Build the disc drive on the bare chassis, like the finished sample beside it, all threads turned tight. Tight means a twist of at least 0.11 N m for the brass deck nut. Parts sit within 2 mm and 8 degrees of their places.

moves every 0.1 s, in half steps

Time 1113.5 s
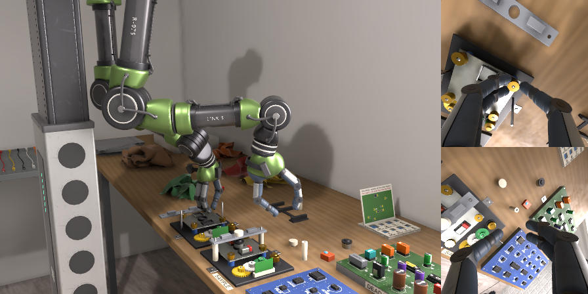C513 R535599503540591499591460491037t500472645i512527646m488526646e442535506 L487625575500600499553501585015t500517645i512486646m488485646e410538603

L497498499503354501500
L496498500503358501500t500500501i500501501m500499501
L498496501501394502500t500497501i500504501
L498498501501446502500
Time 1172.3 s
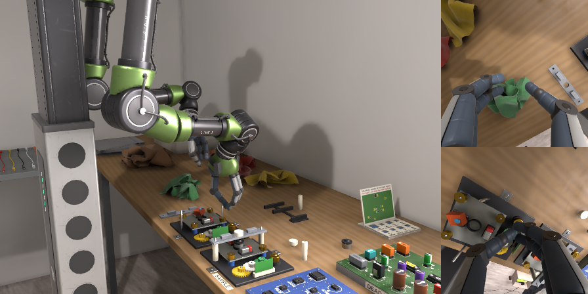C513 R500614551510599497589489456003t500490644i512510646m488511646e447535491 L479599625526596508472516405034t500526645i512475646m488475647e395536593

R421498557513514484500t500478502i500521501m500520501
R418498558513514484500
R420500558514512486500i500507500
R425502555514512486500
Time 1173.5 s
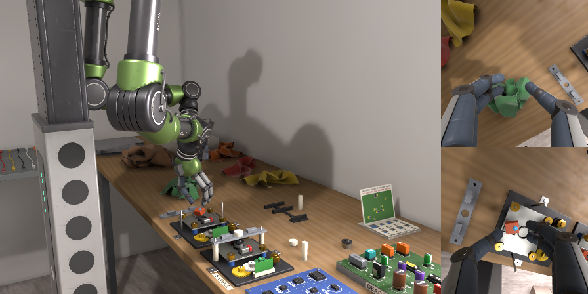C513 R479616567526596506580482443038t500472646i512527647m488527647e454532475 L479599625526596508472516405034t500526645i512475646m488475647e395536593

hold
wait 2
R500510500500498504500
R502518499502498510500
R502528499
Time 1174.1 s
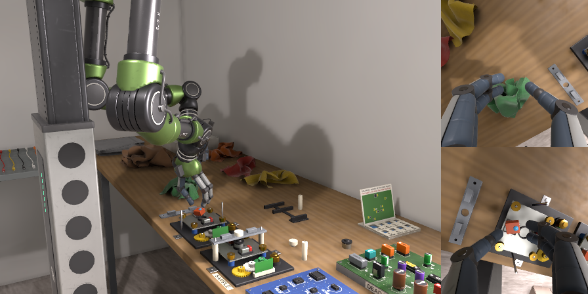C513 R479618567524597506581484444038t500472646i512527647m488527647e454533476 L479599625526596508472516405034t500526645i512475646m488475647e395536593

R502534499
R500532500
R500524500t500505500i500496500m500496500
R500514500t500506500i500495500m500495500
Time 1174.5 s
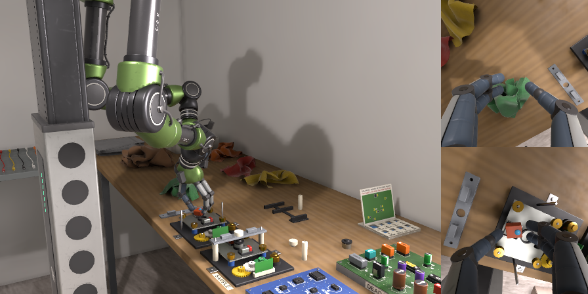C513 R479623567521598507582486444036t500473646i512527647m488527647e454533478 L479599625526596508472516405034t500526645i512475646m488475647e395536593

Rt500506500i500495500m500495500
Rt500506500i500495500m500495500
Rt500506500i500495500m500495500
Rt500501500i500495500m500495500
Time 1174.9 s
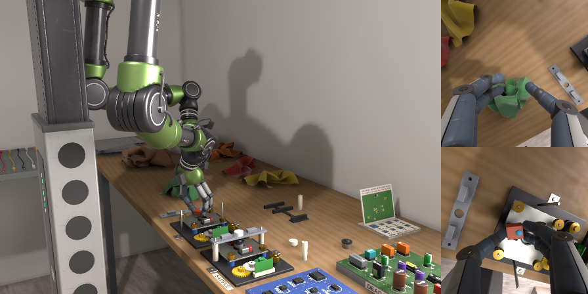C513 R479624567521597507582486444024t500480646i512521647m488521647e454533479 L479599625526596508472516405034t500526645i512475646m488475647e395536593

Rt500504498i500498499m500498499
Rt500509497i500495498m500494498
Rt500514495i500492497m500492497
Rt500515495i500491497m500490497
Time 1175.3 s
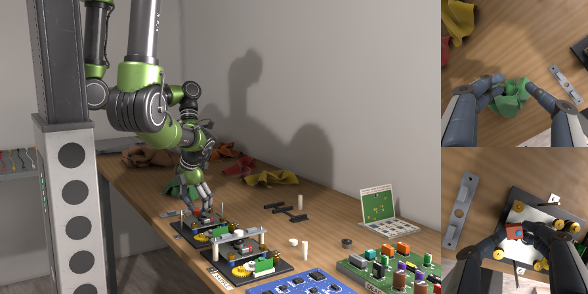C513 R479624567521597507582486444023t500480646i512520646m488520647e454533479 L479599625526596508472516405034t500526645i512475646m488475647e395536593

R499500498i500491497
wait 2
R499496498
R499494498
R499490498
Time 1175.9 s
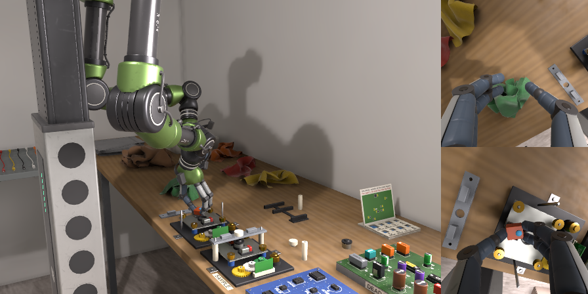C513 R479623567521597507582486444022t500481646i512520646m488520647e454533479 L479599625526596508472516405034t500526645i512475646m488475647e395536593

R499486498498502501500
R498488501496518506500
R498492501492536512500
R497496503488554518500
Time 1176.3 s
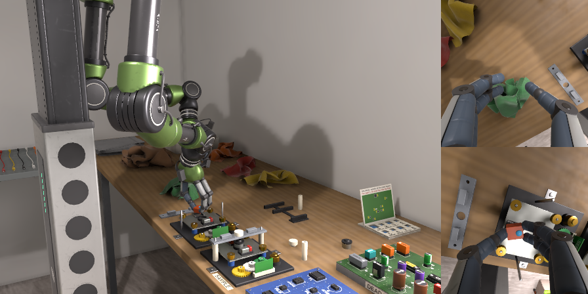C513 R479621567518598501575487435022t500481646i512520646m488520647e454533479 L479599625526596509472516405034t500526645i512475646m488475647e395536593

R497498503485564521500
R497500503485566521500
R499502503486558519500
R498502501492540512500
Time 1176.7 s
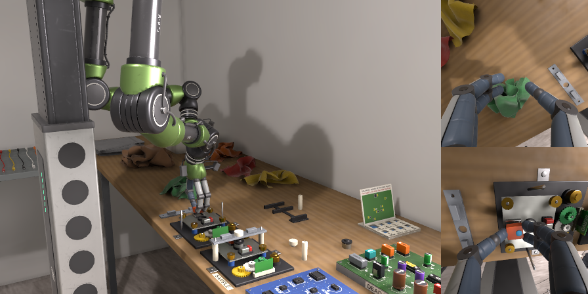C513 R478622567505599488549488414022t500481646i512520646m488520647e455534482 L479599625526596508472516405034t500526645i512475646m488475647e395536593

R498502501496522506500
hold
hold
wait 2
R500502500498502501500
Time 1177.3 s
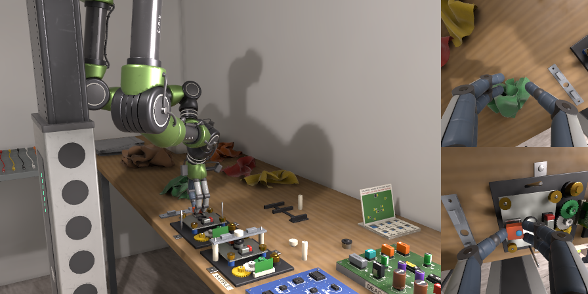C513 R478622567503599487544487411022t500481646i512520646m488520647e455535483 L479599625526596508472516405034t500526645i512475646m488475647e395536593

R500506500
R500506500
R499506498
R500504500
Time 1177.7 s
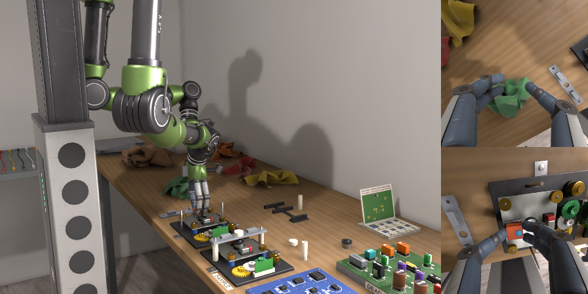C513 R478623567502599486543487411022t500481646i512520646m488520647e455535484 L479599625526596508472516405034t500526645i512475646m488475647e395536593

hold
R501502502499500498500
R498502501501500497500
R498504501505500496500
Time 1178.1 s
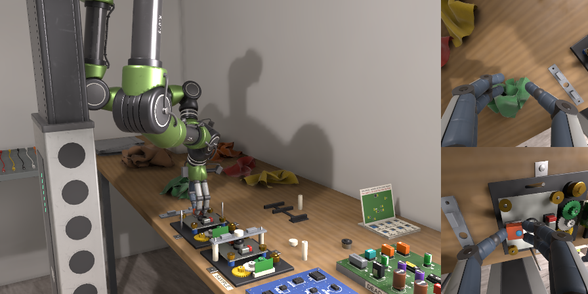C513 R478623567503599486543486411022t500481646i512520646m488520647e455535484 L479599625526596508472516405034t500526645i512475646m488475647e395536593

R497504499509500496500
R497504497511502496500
R499502496514502497500
R499504496512500497500
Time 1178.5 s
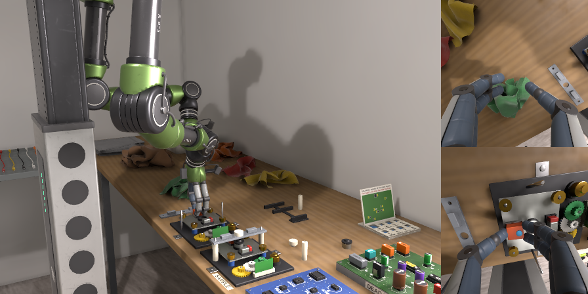C513 R478624567505600492542490410022t500482645i512520646m488521647e454534481 L479599625526596508472516405034t500526645i512475646m488475647e395536593

R499504496510500498500i500490497m500489496
R499504496506500498500
hold
hold
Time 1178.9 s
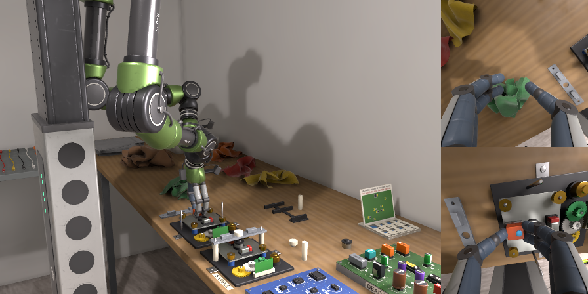C513 R478624567506600496542494410021t500481646i512520646m488520646e453534479 L479599625526596508472516405034t500526645i512475646m488475647e395536593

hold
R498502501
R498500501
hold
R498502501
hold
R498504501
hold
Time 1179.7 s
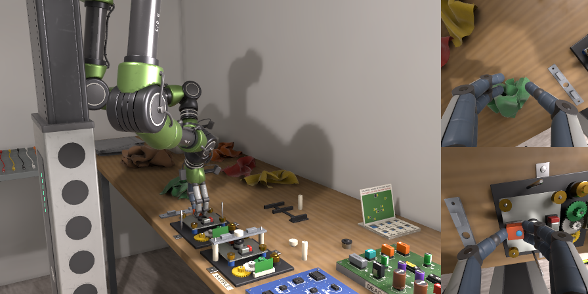C513 R478624567506600496542494410021t500482645i512520646m488521646e454534479 L479599625526596509472516405034t500526645i512475646m488475647e395536593

hold
R498502501497500499500
R496500501492500497500
R497498503492500497500
hold
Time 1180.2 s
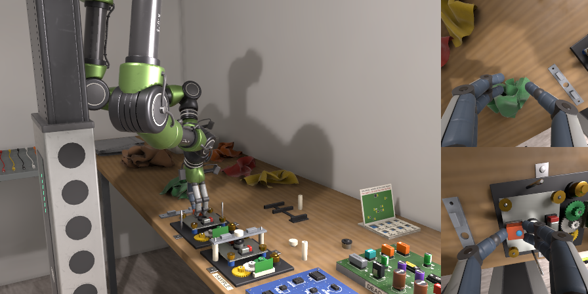C513 R478624567508599493542490410022t500482645i512520646m488521646e455534480 L479599625526596509472516405034t500526645i512475646m488475647e395536593

R499500503497500499500
R498500501
hold
R498502501503500501500
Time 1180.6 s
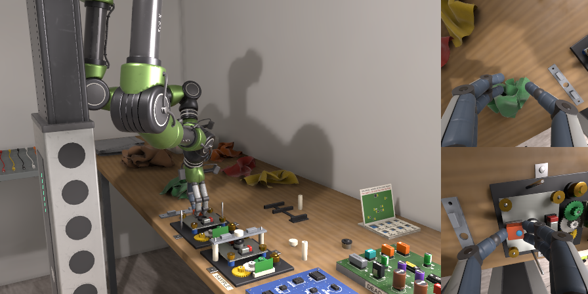C513 R478624567508599492542489410022t500482645i512520646m488521646e455534480 L479599625526596509472516405034t500526645i512475646m488475647e395536593

R500502500507500502500
R499504498508500503500
R499504498508500503500
hold
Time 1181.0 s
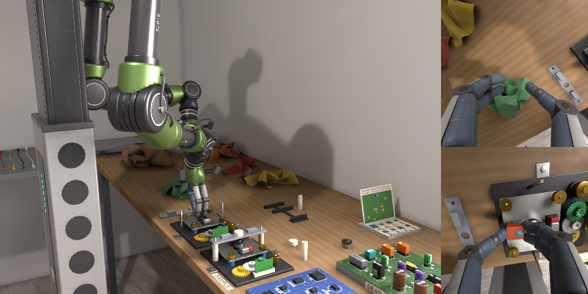C513 R478624567506600496543493410021t500482645i512520646m488521646e454534480 L479599625526596509472516405034t500526645i512475646m488475647e395536593

hold
hold
hold
R498502501497500499500
R499500503495498498500
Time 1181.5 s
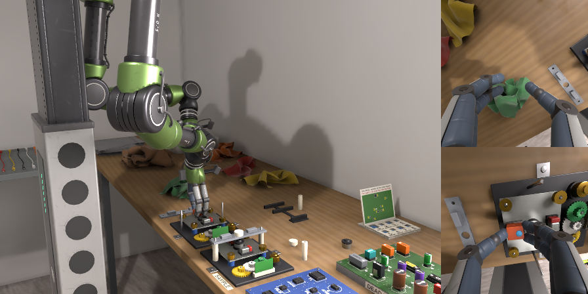C513 R478624567506600496543493410021t500482645i512520646m488521646e454534479 L479599625526596509472516405034t500526645i512475646m488475647e395536593

R497500503494498496500
R497500503495498498500
hold
hold
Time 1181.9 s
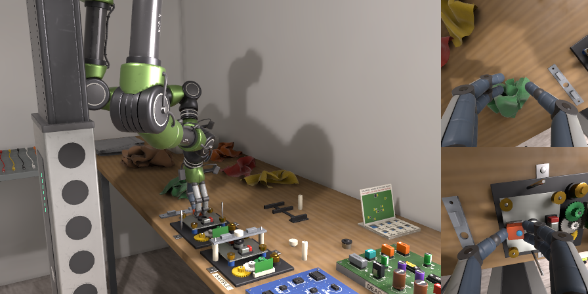C513 R478624567508599493544490411022t500482645i512521646m488521646e455534480 L479599625526596509472516405034t500526645i512475646m488475647e395536593

R498500501503500501500
R498502501505500502500
R500502500508500503500
R500502500510500504500
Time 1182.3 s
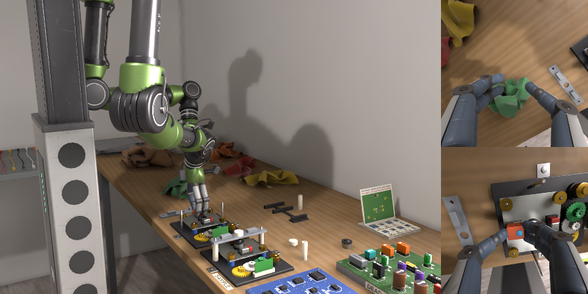C513 R478624567507600494544492410022t500482645i512521646m488521646e454534480 L479599625526596509472516405034t500526645i512475646m488475647e395536593

hold
R500500500
hold
hold
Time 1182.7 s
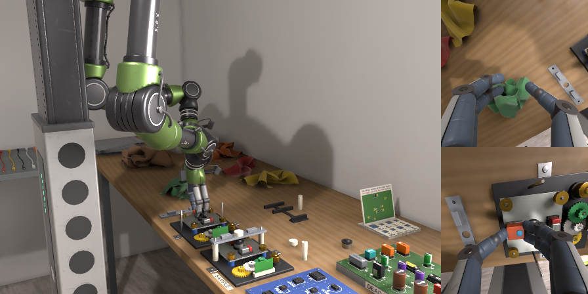C513 R478625567505600498544496410022t500482645i512521646m488521646e453533479 L479599625526596509472516405034t500526645i512475646m488475647e395536593

hold
R500502500
Rt500509497i500492498m500491498
Rt500503499i500497499m500497499
Rt500499500i500501500m500501500
Rt500498500i500502500m500502500
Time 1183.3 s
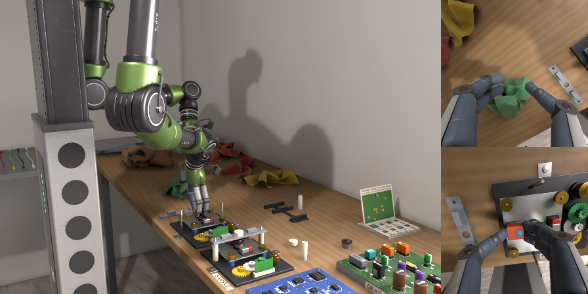C513 R478625567505600498544496410023t500481646i512521646m488521646e453533479 L479599625526596509472516405034t500526645i512475646m488475647e395536593

Rt500497500i500504500m500504500
Rt500497499i500504500m500504500
Rt500498500i500504501m500504501
Ri500504501m500504501
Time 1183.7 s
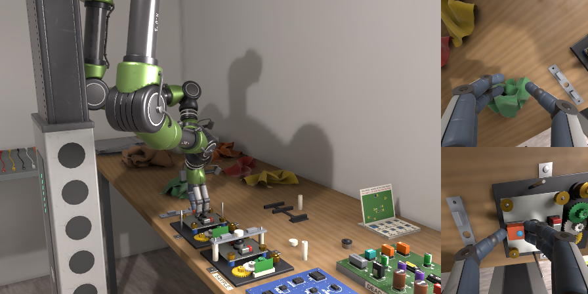C513 R478625567505600498544496410028t500478645i512523646m488523645e453533479 L479599625526596508472516405034t500526645i512475646m488475647e395536593

R499502498t500499500i500505501m500505501
hold
Ri500505501m500505501
Ri500505501m500505501
hold
Ri500506501m500506502
hold
R500502496m500506502
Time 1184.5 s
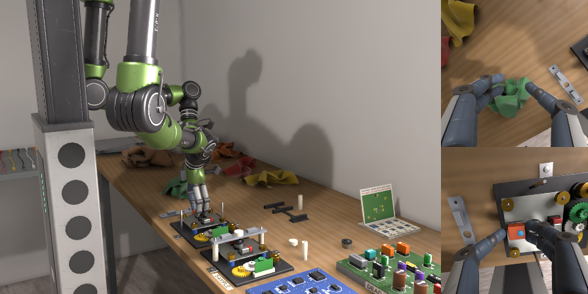C513 R478624567505600498544496410032t500477645i512527646m488525646e453533479 L479599625526596508472516405034t500526645i512475646m488475647e395536593

R500500496i500503501m500507502
R502496495i500502501
R502492495i500501501
R500486496i500495500m500505501
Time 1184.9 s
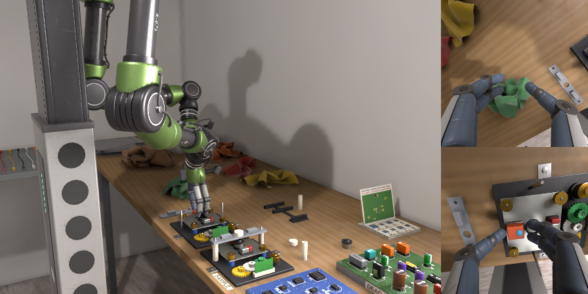C513 R478624567505600498544496410036t500477645i512530647m488530647e453533479 L479599625526596508472516405034t500526645i512475646m488475647e395536593

R499480496t500498500m500499500
R499482498m500494499
R497488499
hold
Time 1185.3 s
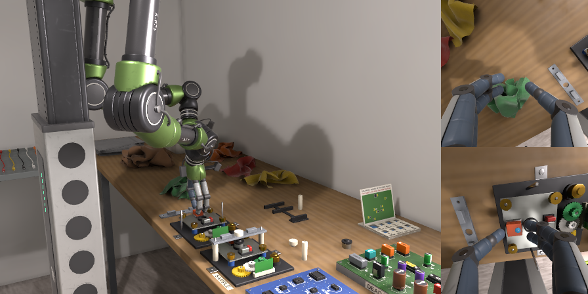C513 R478621567505600498544496410033t500475645i512525647m488527647e452533478 L479599625526596508472516405034t500526645i512475646m488475647e395536593

hold
R500498500
Rm500499500
R500498500501500502500t500504500i500495500m500496500
R500496500500500506500i500494500m500495500
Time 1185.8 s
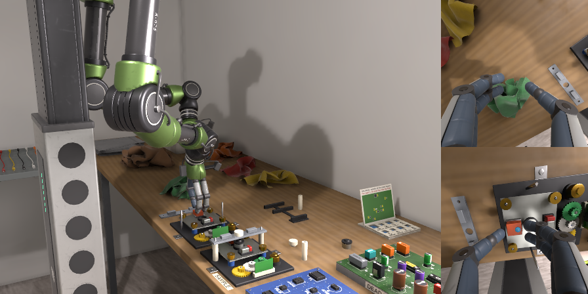C513 R478621567505600498544496410029t500477645i512523647m488523647e452533478 L479599625526596508472516405034t500526645i512475646m488475647e395536593

R500494500501500508500t500504500i500494500m500495500
R500494500501500508500t500504500i500494499m500495500
R499496498t500504500i500494499m500495500
Rt500504500i500494500m500495500
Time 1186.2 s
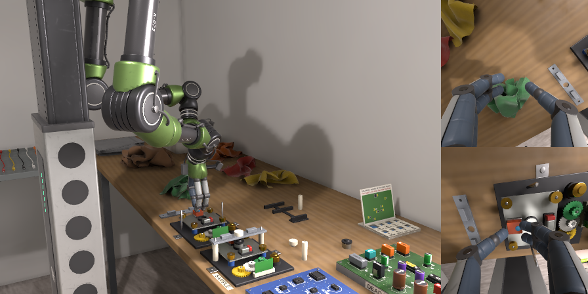C513 R478620567501600498544498410018t500481645i512516646m488517647e451533479 L479599625526596508472516405034t500526645i512475646m488475647e395536593

Rt500504500m500495500
Rt500504500i500495500m500495500
Rt500504500m500495500
Rt500504500m500496500
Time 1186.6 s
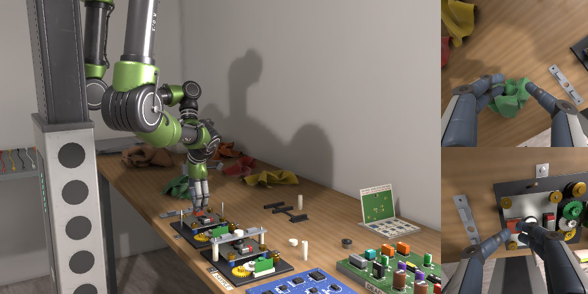C513 R478620567500600498544498410008t500486645i512511646m488512647e451533479 L479599625526596508472516405034t500526645i512475646m488475647e395536593

Rt500502499i500498499m500498499
Rt500506498i500495498m500495498
Rt500501500i500499500m500498500
Rt500505499i500496499m500495499
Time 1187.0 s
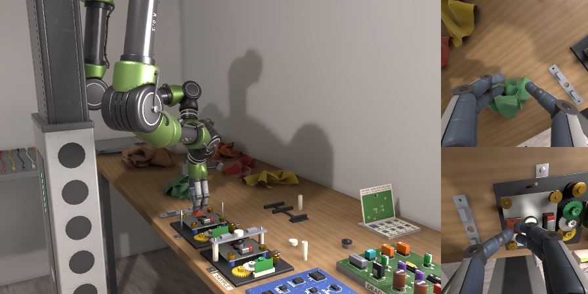C513 R478620566501600498544498410001t500490644i512508646m488508646e451533479 L479599625526596508472516405034t500526645i512475646m488475647e395536593

Rt500508497i500494498m500493498
R500500500t500499501i500502501m500502501
hold
hold
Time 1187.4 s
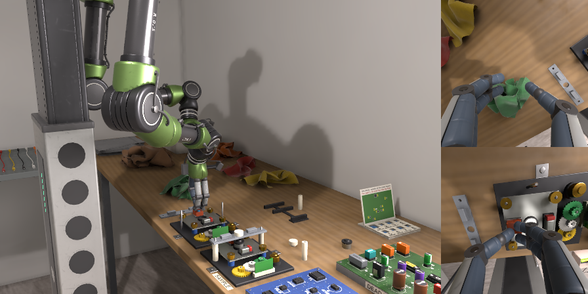C513 R478620567501600498544498410001t500491645i512508646m488508646e451533479 L479599625526596508472516405034t500526645i512475646m488475647e395536593

R499502498
R499504498m500501500
R497506499
R498508501
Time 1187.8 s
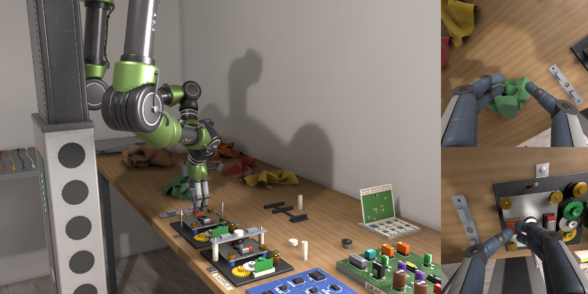C513 R478621566501600498544498410003t500489645i512509646m488510647e451533479 L479599625526596508472516405034t500526645i512475646m488475647e395536593

R498508501
R500508500
R499508498
hold
R499504498t500499501
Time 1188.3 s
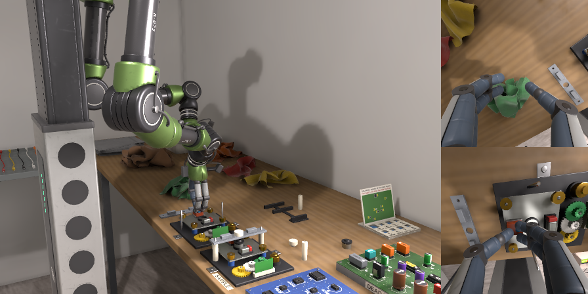C513 R478622567501600499544499410002t500490645i512509646m488510646e451533480 L479599625526596508472516405034t500526645i512475646m488475647e395536593

Ri500501500
Rt500498501
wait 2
R505486496500496500500t500488501i500508500m500510500
R514468492500486500500t500477500i500517500m500521499
R533460485499468498500m500517500
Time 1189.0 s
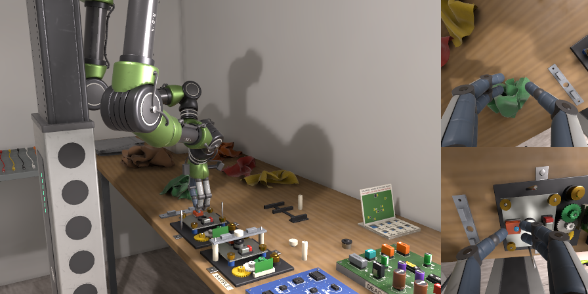C513 R480619566500600499548499412028t500475646i512520647m488522646e450533480 L479599625526596508472516405034t500526645i512475646m488475647e395536593

R552464475499448498500t500491499m500510500
R568476466499432498500t500499500
R578482463499422498500t500503500
R583488461500414496500
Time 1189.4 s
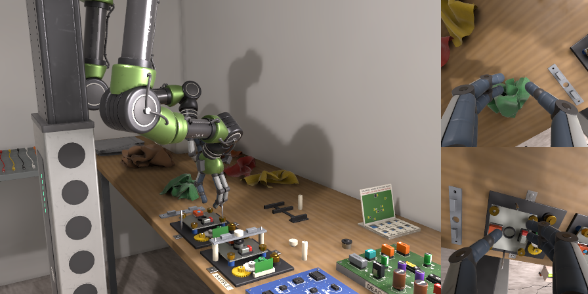C513 R491615561502600499577498436039t500471645i512527647m488527646e448535487 L479599625526596509472516405034t500526645i512475646m488475647e395536593

R588492457503408492500
R591494453505406485500
R591496453507406480500
R589498454507406474500
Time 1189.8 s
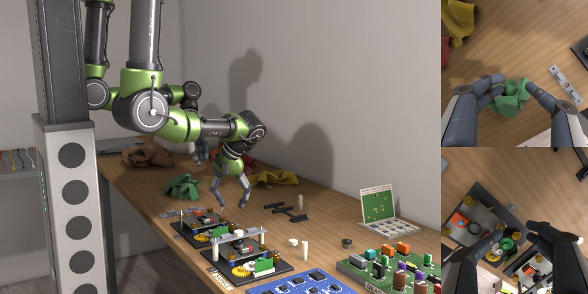C513 R506614554509599507598492484038t500472645i512527647m488527646e452536496 L479599625526596508472516405034t500526645i512475646m488475647e395536593

R589498454503408469500
R589498454496406469500
R592498455487406473500
R594500454480406478500
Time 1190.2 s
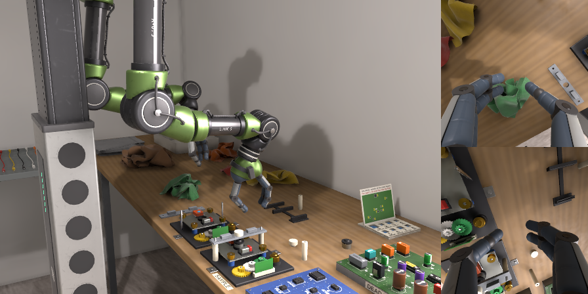C513 R521614547519597514591477536038t500472645i512527647m488527646e455537500 L479599625526596508472516405034t500526645i512475646m488475647e395536593

R596500454476406484500
R596500455475404491500
R596498455474404500500
R596498455475404508500
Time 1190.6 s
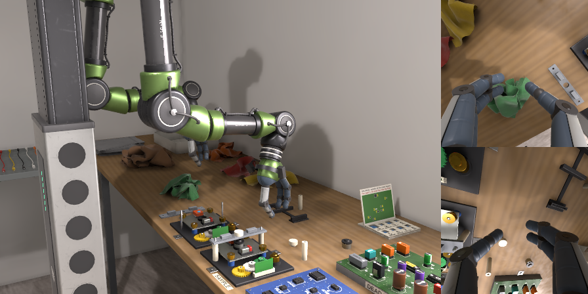C513 R537614540516598512558481579038t500472645i512527647m488527646e464538505 L479599625526596508472516405034t500526645i512475646m488475647e395536593

R596498455475406514500
R598498455480404514500
R598498455484404513500
R598500455488402509500
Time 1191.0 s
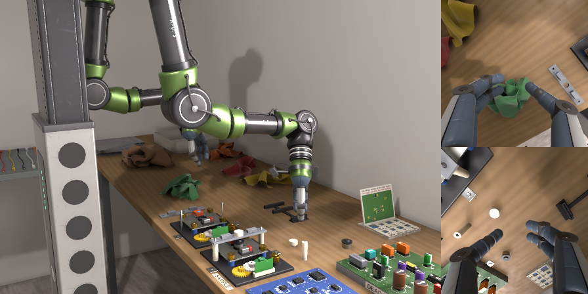C513 R553614533502600507510493599038t500472645i512527647m488527646e476537511 L479599625526596508472516405034t500526645i512475646m488475647e395536593

R598502455493400505500
R598504455496400501500
R600508454499400498500
R598514455500402496500
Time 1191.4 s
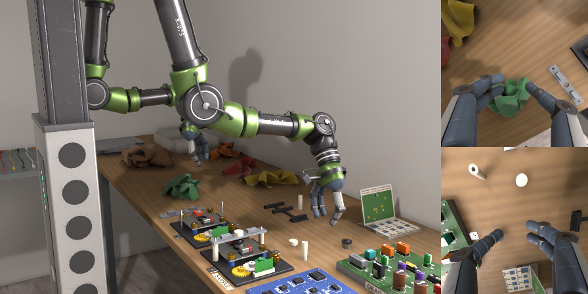C513 R569615526495600506456493589038t500472645i512527647m488527646e484535512 L479599625526596508472516405034t500526645i512475646m488475647e395536593

R593524457500408496500
R569528468500430496500
R542530481499458496500
R519522493499480496500
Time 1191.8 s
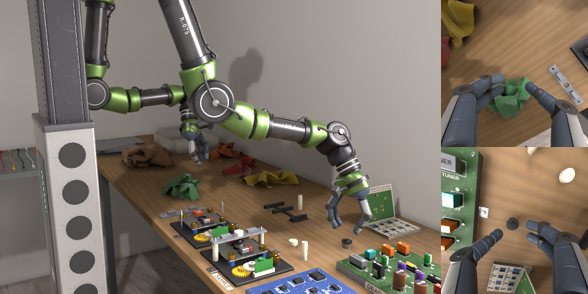C513 R580620521494600504426493567038t500472645i512527647m488527646e491533512 L479599625526596509472516405034t500526645i512475646m488475647e395536593

hold
R500504500
hold
hold
